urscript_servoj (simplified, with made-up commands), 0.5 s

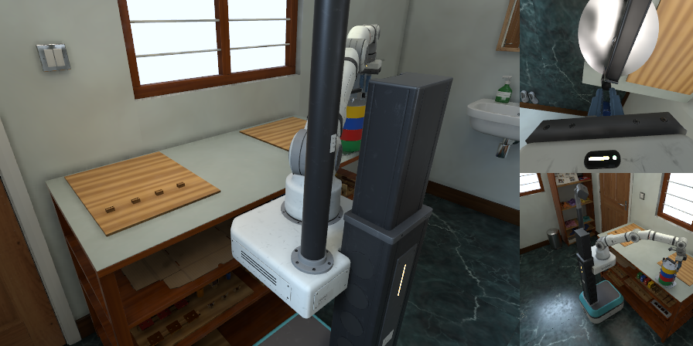R joints 64 55 34 -1 81 6, 384 -684 256, 6 -16 -99, 94 34 0, 11. Torso joints 484. Base. Camera -424 579 541, 69 -57 -43, -64 -77 -1
servoj([1.1247, 0.9625, 0.5895, -0.0145, 1.4193, 0.1039])
rq_move(229)
set_torso([0.484])
set_base([0.000, 0.000, 0.0000])

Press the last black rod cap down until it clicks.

servoj([1.1244, 0.9605, 0.6017, -0.0147, 1.4086, 0.1041])
rq_move(255)
set_base([0.000, 0.000, -0.0003])
